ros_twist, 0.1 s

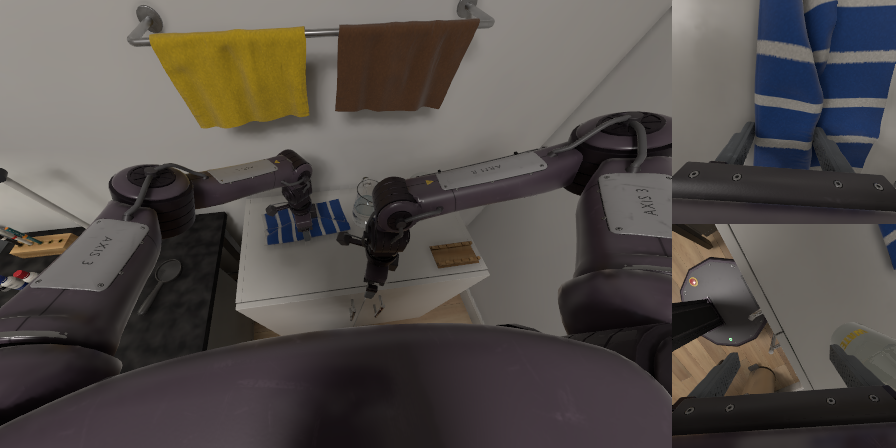R 328 -131 458, 0 1 -100, 94 -34 -1, 110. L 547 51 367, 0 0 -100, 99 12 0, 70. Base. Camera 126 -9 1041, 53 -6 -84, -11 -99 0

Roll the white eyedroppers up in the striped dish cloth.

right_twist: {linear: {x: 0.000, y: 0.000, z: 0.000}, angular: {x: 0.00, y: 0.00, z: 0.00}}
right_gripper: {position: 0.110}
left_twist: {linear: {x: -0.017, y: -0.003, z: 0.000}, angular: {x: 0.00, y: 0.00, z: 0.00}}
left_gripper: {position: 0.067}
cmd_vel: {linear: {x: 0.000, y: 0.000}, angular: {z: 0.00}}
